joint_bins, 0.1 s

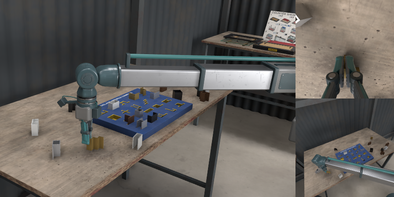R joints -46 91 253 253 0 -91 31, 717 698 890, 0 -1 -100, 26 -96 1, 2. Torso joints 607. Base. Camera -9 1518 1465, 48 -80 -36, -84 -54 6

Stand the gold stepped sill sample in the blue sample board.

129 131 126 126 129 126 123 0 128 128 128 128
